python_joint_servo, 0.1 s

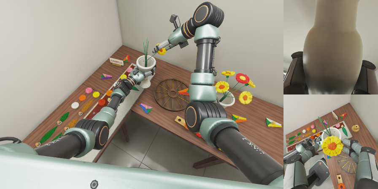R joints 46 -13 82 23 -103 63, 655 -21 413, 29 55 -78, 73 -65 -19, 61, tips 0 -39 145, 12 39 146, -12 39 147. L joints 27 -7 43 -57 42 -43, 717 26 255, 79 -59 15, 60 80 0, 43, tips 0 35 143, 12 -22 143, -12 -29 145. Torso joints 854. Base. Camera 126 8 823, 54 6 -84, 12 -99 0
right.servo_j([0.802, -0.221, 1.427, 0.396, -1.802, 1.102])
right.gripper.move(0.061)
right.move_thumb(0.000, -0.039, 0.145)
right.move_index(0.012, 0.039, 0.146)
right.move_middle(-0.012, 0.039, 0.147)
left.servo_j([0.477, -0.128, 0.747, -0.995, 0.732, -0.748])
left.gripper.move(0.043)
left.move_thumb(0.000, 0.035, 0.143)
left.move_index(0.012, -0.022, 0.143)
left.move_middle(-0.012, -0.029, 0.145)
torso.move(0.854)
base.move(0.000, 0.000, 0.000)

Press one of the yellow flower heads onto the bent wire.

right.servo_j([0.801, -0.222, 1.430, 0.396, -1.805, 1.103])
right.gripper.move(0.062)
right.move_thumb(0.000, -0.040, 0.145)
right.move_index(0.012, 0.039, 0.147)
right.move_middle(-0.012, 0.040, 0.147)
left.servo_j([0.476, -0.128, 0.753, -1.002, 0.728, -0.741])
left.gripper.move(0.028)
left.move_thumb(0.000, 0.003, 0.134)
left.move_index(0.012, -0.005, 0.138)
left.move_middle(-0.012, -0.004, 0.138)
